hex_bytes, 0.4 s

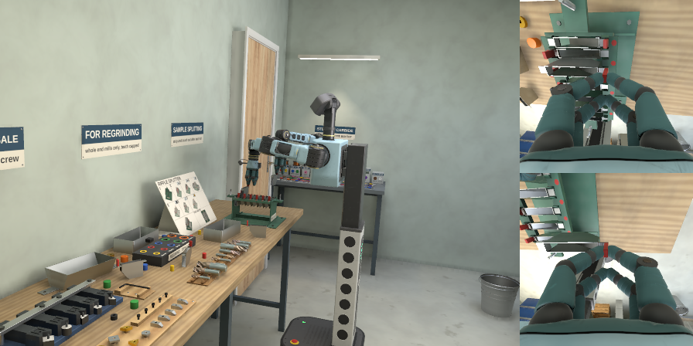R 137 355 2588, -3 99 -11, 30 12 95, 0, tips 18 -8 131, 19 7 131, -19 6 130, -19 -4 130. L -28 418 2504, -3 99 -10, 29 10 95, 0, tips 19 6 130, 19 -10 130, -19 -6 130, -19 3 130. Base. Camera 623, 1 14 99, 100 -5 0

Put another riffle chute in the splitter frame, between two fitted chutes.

8027FB800800800800FFF8008008008008008008008008008008008007FD81E9A9800800800FFF800800800800800800800800800800800800800800800
